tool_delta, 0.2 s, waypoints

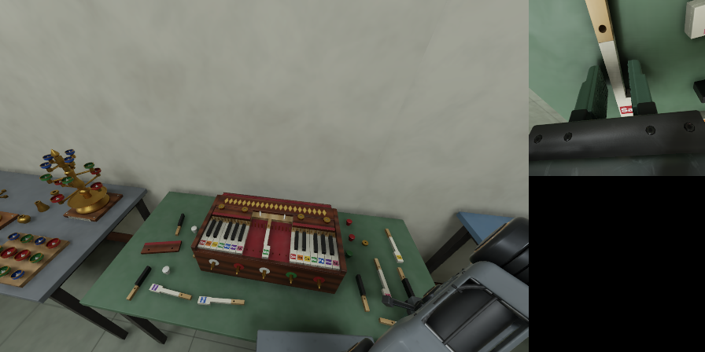R 473 771 193, 1 100 0, 23 0 97, 26. Base. Camera 792, 0 62 79, 100 0 0

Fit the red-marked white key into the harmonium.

R500500502 B500500500
